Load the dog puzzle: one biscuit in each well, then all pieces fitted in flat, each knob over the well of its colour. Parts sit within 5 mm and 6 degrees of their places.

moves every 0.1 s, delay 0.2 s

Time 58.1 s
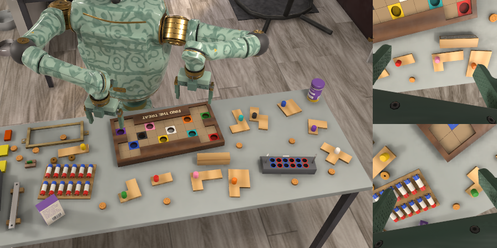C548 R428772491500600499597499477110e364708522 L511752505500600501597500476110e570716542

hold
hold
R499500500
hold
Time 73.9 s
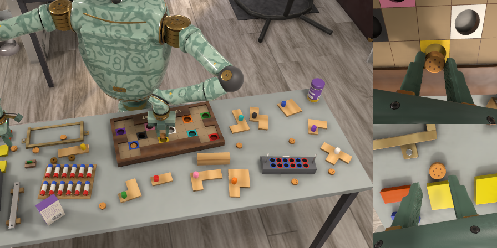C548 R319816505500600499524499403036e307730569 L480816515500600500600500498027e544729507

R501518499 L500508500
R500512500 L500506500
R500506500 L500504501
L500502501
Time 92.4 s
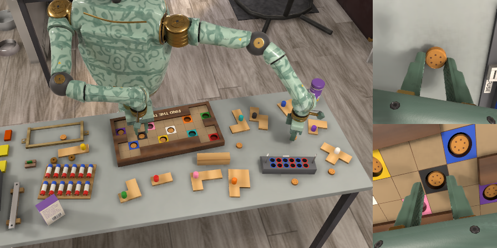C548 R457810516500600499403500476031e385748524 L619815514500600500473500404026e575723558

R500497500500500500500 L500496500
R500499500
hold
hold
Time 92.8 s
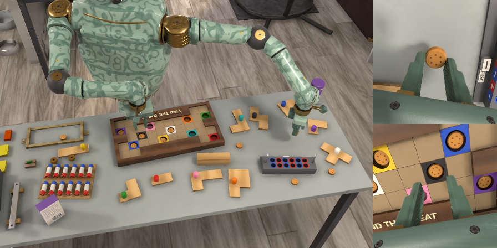C548 R457807516500600498403500476031e385745523 L620810514500600501473500404026e575722560

hold
hold
L499501500
hold
hold
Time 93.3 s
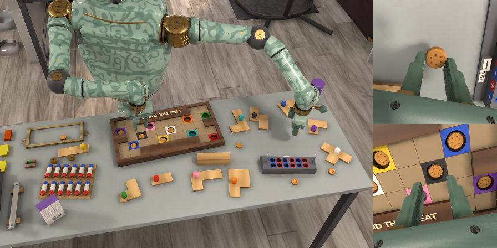C548 R457806516500600498403500476031e385745523 L620810514500600501473500404026e575722559

hold
B500501500
B499503501
B498507502
B497510504
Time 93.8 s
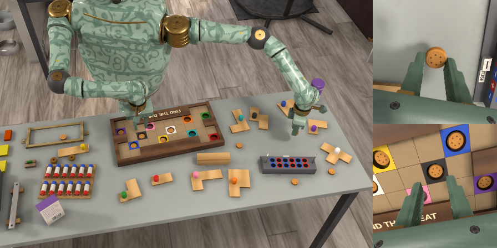C548 R457806516500600498403500476031e386745523 L620810514500600501473501404026e575722560

B496514505
B494517506
B493520507
B493523508
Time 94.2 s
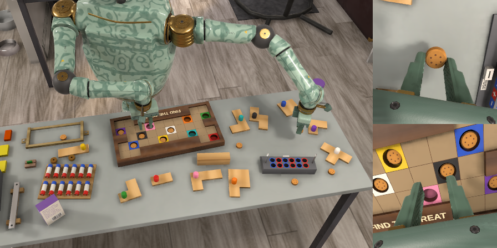C548 R465806516500600499403500474031e393745522 L627810517500600501474501403026e582722562

B492526509
B491528510
B491531511
B490533511
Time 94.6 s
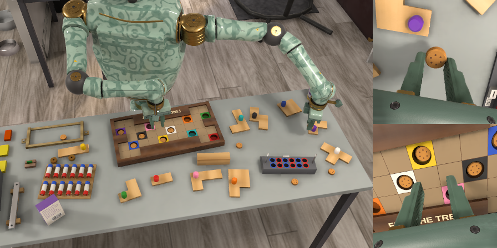C548 R478807518500600499404500472031e407745522 L641811523500600501477501403026e595722567

B489534512
B489535512
B489536512
B488537513
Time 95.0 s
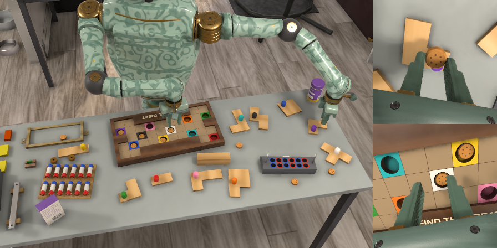C548 R497806521500600498405500468031e425745522 L659811532500600501480500402026e611722573

B488536513
B489537513
B489537513
B489536513
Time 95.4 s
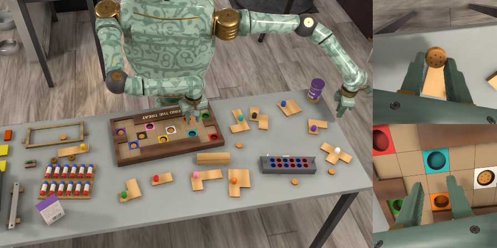C548 R517806524500600498406500465031e445745523 L679811542500600500484500401026e629722582

B489534512
B489533511
B490531511
B491529511
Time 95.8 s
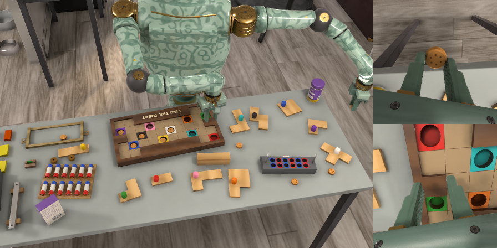C548 R536806528500600498408499461031e464745524 L697811552500600500488500401026e645722590

B492527510
B492525508
B493522507
B494519506
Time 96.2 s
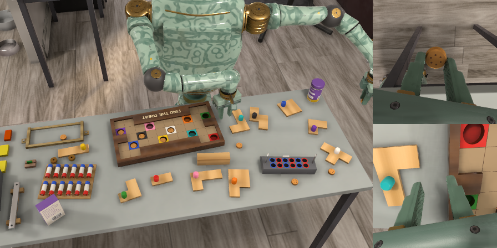C548 R550807532500600498409499458031e478745526 L710811561500600500491500400026e658722597

B496515506
B497512504
B497508503
B498505502
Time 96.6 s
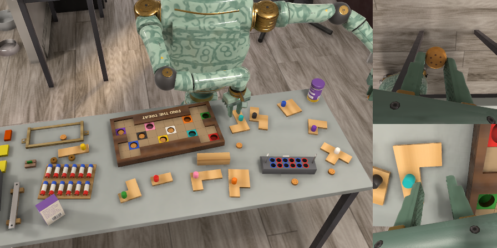C548 R559806534500600498410499457031e487745527 L718811566500600500493500400026e665722601

hold
hold
hold
hold
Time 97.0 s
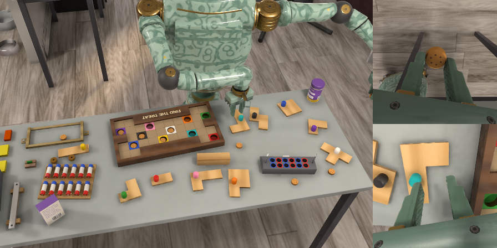C548 R560806535500600498410499456031e489745527 L720811567500600500493500400026e667722602

hold
R496495499 L496500499
R489490497 L489500497500501500500
R476488492 L475499494500502500500
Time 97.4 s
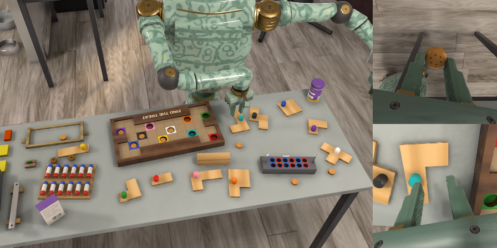C548 R560806535500600498410499456031e488745527 L719811567500600500493500400026e667722602

R463489488 L462499491499502500500
R454493486 L453499489499503500500
R450497484 L448499487500504501500
R449500483 L447500486500504501500
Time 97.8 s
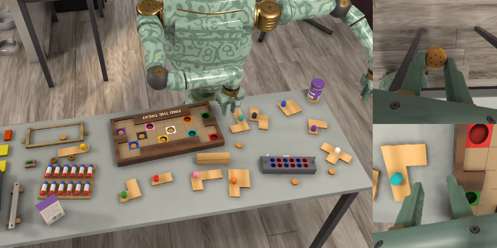C548 R545801530501600498410500457031e473741523 L704811563501600500489500401026e665718610

R448500483 L447501485500504501500
R448500483 L447500486500504501500e499498503
R448500483 L446500486500504501500
R449500483 L447499486500504501500
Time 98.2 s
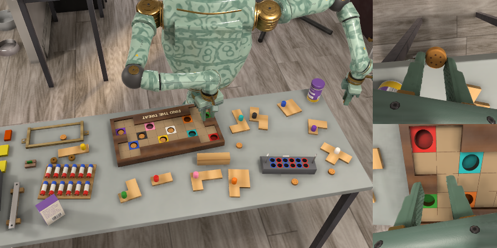C548 R522801523501600498410500457031e450739524 L681811557500600500483500401026e664714613

R448500483 L447500486500504501500
R448500483 L447500486500504501500
R449500483500500501500 L447500486500504501500
R449499483 L447500486501504500500
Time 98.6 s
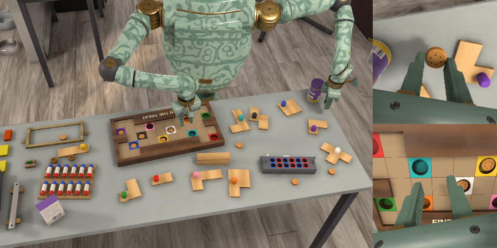C548 R499801515501600499410500456031e429735532 L657810551500600500477500403026e665715609

R448499483 L447500486501504500500
R448500483 L446500486500503501500
R449500483 L447500486500503501500
R449500483 L447500486500504500500
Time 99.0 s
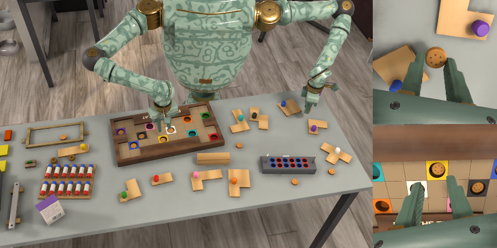C548 R476801508500600499410500456031e414732542 L634810545500600501471501404026e667720597

R449500483 L447500485500504500500
R449499483 L447500485500504501500e491521452
R450499483 L446499486500504501500e486520449
R453500485 L447499486500504500500
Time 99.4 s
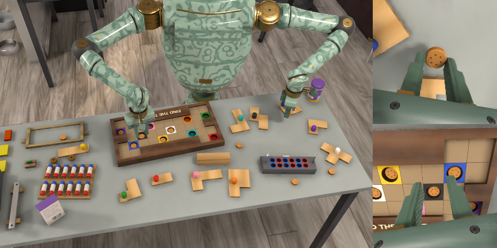C548 R453801500500600499410499456031e405729552 L611811539500600501466501406026e665730578

R460500487 L447500487500504500500
R473499491 L447499486500504500500
R486499495 L448499487500503501500
R495499498 L447500487500504501500
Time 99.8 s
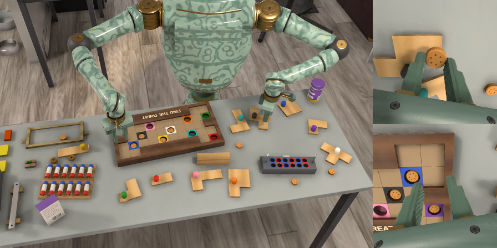C548 R436801495500600499410499456031e402728557 L588811533500600501460501408026e653739555

R499500500 L447500486500504500500
R500500501 L447501486500504500500
L447502487500504501500
L447503487499504501500
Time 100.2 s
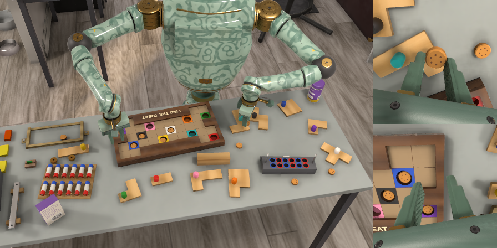C548 R435801494499600499410499456031e402728557 L564811527500600502455502411026e634744536

L448504487499504501500
L451505488500503501500
L458504490500503501500
L472502493
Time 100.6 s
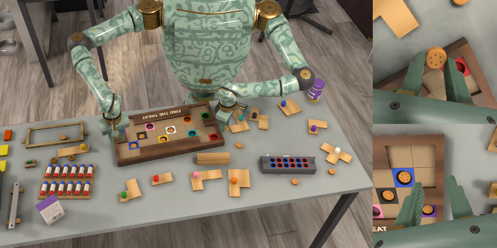C548 R435801495499600498410499457031e402728557 L542813521500600502450502414026e612747525

L486501496499501501500
L495501499
hold
hold
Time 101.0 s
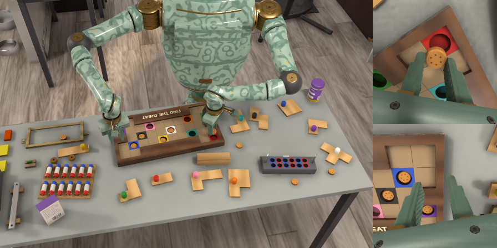C548 R435801495499600498410499457031e402728557 L533814519500600502448501415026e604748523

hold
hold
hold
L501499500
R501499500
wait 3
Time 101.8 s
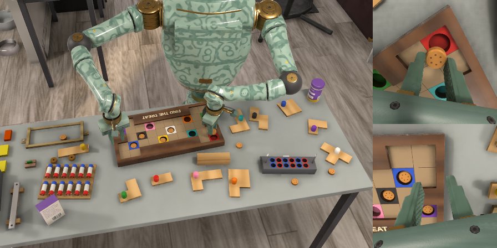C548 R435801494499600498410499457031e402728557 L533814519499600502448501415026e605748523

L502504499
L503508497
L503511497
L502511497
L501510498
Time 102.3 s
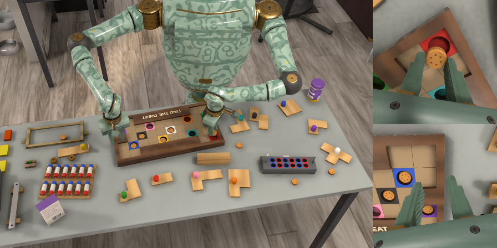C548 R435801494499600498410499457031e402728557 L534816518499600502448501415026e605750524

L500508500
L500505500
L500503500
hold
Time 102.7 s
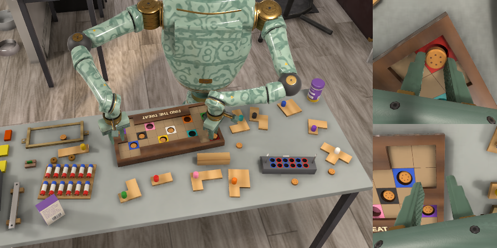C548 R435801494499600498410499457031e402728557 L535821517499600502448501415026e605752525

hold
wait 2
L500499501500500500510
L500499501500500500505
hold
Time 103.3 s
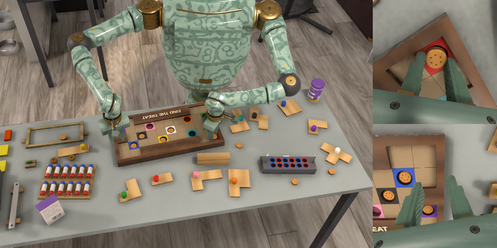C548 R435801494499600498410499457031e402728557 L534821517499600502448501415026e605753525

L501500500
R501500501500500500505 L501499500
R504500501 L501494500
R510500501 L502485500500499500500
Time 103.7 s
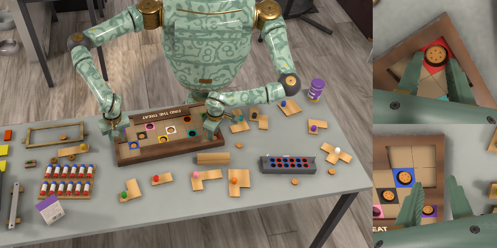C548 R435801494499600498410499457033e402728557 L535821517499600502448501415031e605752525

R523499503 L510471497500496501500
R536499505500499500500 L520460493501493501505
R546499506 L531461489501489502500
R551500506 L539467486501485503500
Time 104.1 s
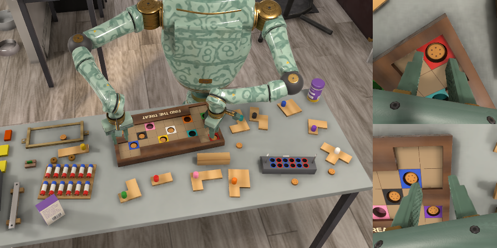C548 R442801495500600499410499456036e404729553 L538812516498600502452501413031e611745524

R553500506 L545480485502482504500
R554499507501499500500 L549491483502481504500
R553499507 L551497482501481504500
R553499506500499499500 L552499482501481504500
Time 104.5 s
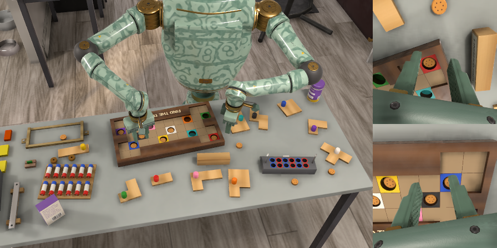C548 R465801497499600499410499456036e413731543 L555800510493600502473500404036e630738530

R552500506 L551500482501481504500
R552500506500499500500 L551500482500480504500
R553500506500499500500 L551500482499480504500
R553500507 L552499481499481504500
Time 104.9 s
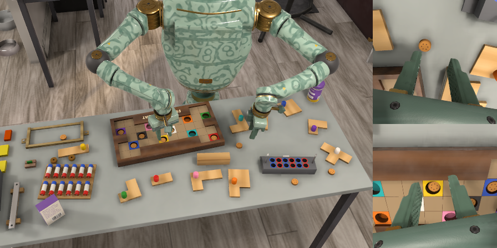C548 R488801500500600499411499455036e428733532 L577800501486599501503501400036e645736543

R552502507 L552499481499481503500
R552505506500499499500 L551499481499480503500
R551508506 L550500482498480504500
R551511506499499500500 L551499481497481504500
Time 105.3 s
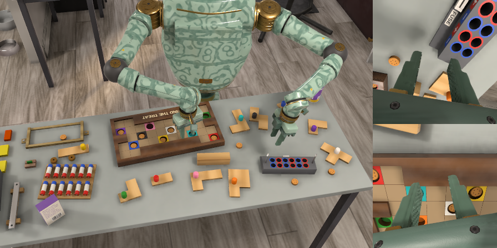C548 R512802502499600499411499454036e447736525 L600800493481598495532501405036e653734553

R552513507499499500500 L552499481497481503500
R551514506 L552499482497481503500
R550514506500499499500 L551499481497480503500
R550513506 L551500481497480502500
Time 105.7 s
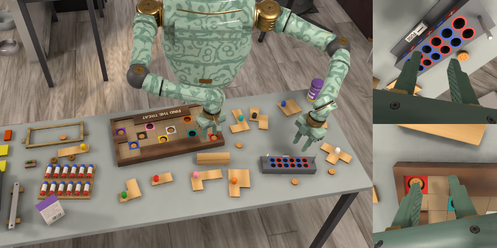C548 R535807505499600499412499452036e469741523 L623800484478597486558501419036e657733559

R547510505 L549505482497482502500
R541507505 L546511483496483502500
R527504503 L534522487497487501500
R514502501 L521529492498492500500
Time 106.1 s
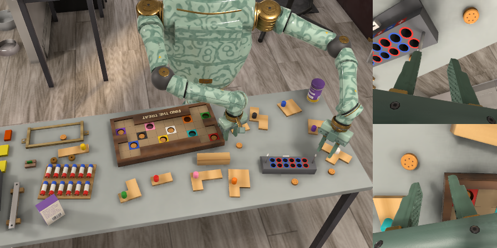C548 R556812507500600500412499452036e490744527 L645801475479595475579501439036e657735559

L508524497499496499500
R500500500 L501514499
R500499500500499500500 L499506500
hold
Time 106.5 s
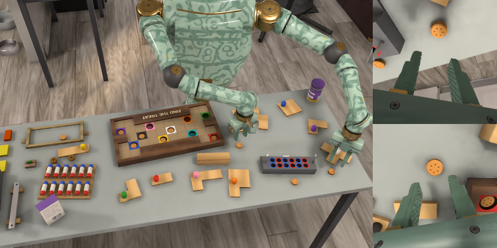C548 R562813507500600499412499452036e494744528 L653811472482594471586501448036e654740556

hold
hold
R499500501
hold
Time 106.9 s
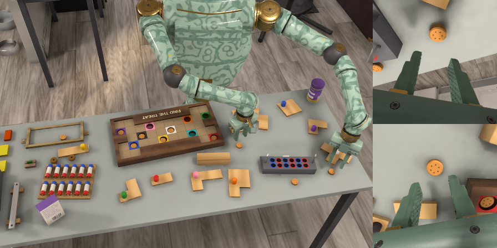C548 R562813507500600499413499451036e494744528 L653812472482594471585500448036e654740556

L498499500
hold
hold
hold
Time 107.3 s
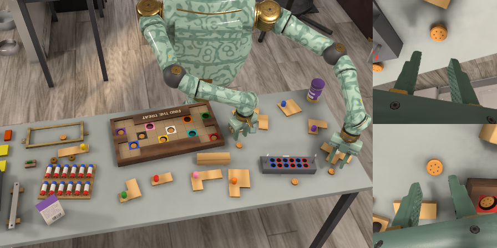C548 R562813507500600499413499451036e494744528 L653812472482594471585500448036e654740556

R500507500
R500515499499500500500
R499520499
R499521500
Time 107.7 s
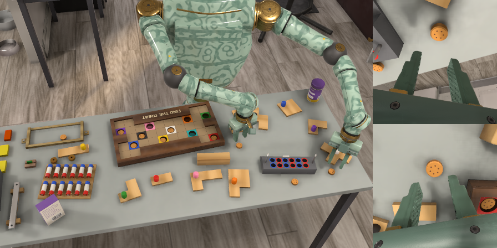C548 R562817507500600499413499451036e495746529 L653812472482594471585500448036e654740556

R500519500
R500515500
R500509500
hold
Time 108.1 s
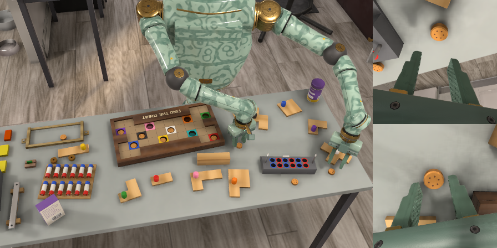C548 R562825507499600499413499451036e497750532 L653812472482594471585500448036e654740556

R500500500
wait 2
R499500501500500499497
hold
R500499500500500500497
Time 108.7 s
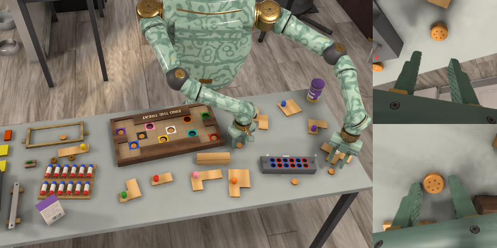C548 R562826507500600498413499451035e496751532 L653812472482594471585500448036e654740556

R500499500
R500500501500500500497
hold
R500500500500500500497
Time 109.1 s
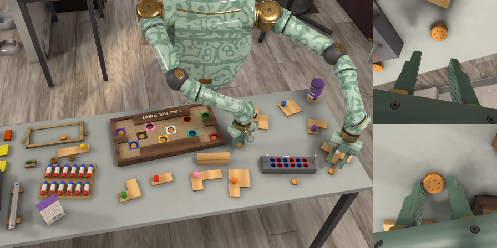C548 R562826507500600498413499451027e496751532 L653812472482594471585500448036e654740556

R500499500
R500498500
R499493501500501500496
R497486502500501500509e492497495
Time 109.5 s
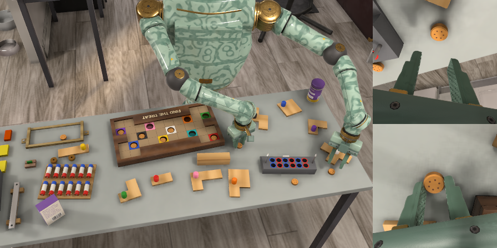C548 R562826507500600498413499451026e497751532 L653812472482594471585500448036e654740556

R489476507500501500500 Le500497499
R479470512500502500500
R468478519500504500500
R458490526501506501500
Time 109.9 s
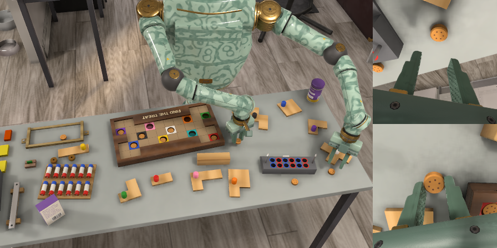C548 R557816510501600498412500453026e488747527 L653812472482594471585500448036e654739556

R453497529501506501500
R453500529501506501500
R453500530501507500500
R453501530501507500500
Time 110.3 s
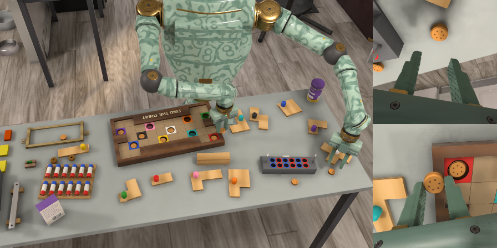C548 R538814521501600498408500461026e467747525 L653812472482594471585500448036e654739556

R452501531501506501500
R453501530501506501500e457505511
R457501527501506501500
R462501524500505501500
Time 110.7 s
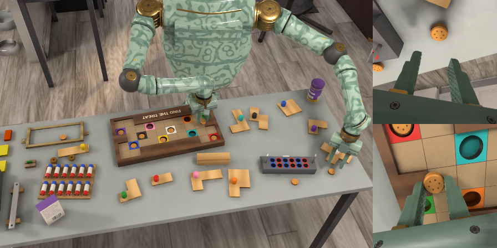C548 R518814534501600498405500470026e447748528 L653812472482594471585500448036e654739556

R474500517500503501500
R486500510501502500500
hold
hold
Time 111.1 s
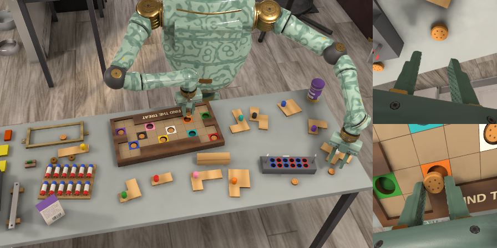C548 R507814542501600499403500475026e436749532 L653812472482594471585500448036e654739556

R500500500
hold
L500501501
R499504500 L500507501500500501500
R499509500 L500515501
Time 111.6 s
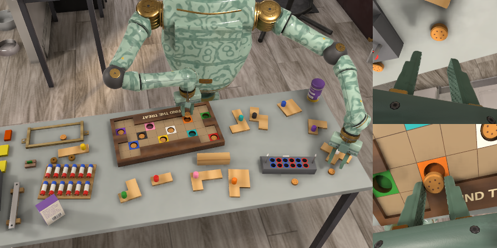C548 R506814542501600499403500476026e435749533 L653812472482594471585500448036e654739556

R500511500 L501521501
R500512500 L501523501
R500510500 L500520501
R500508500 L500515501
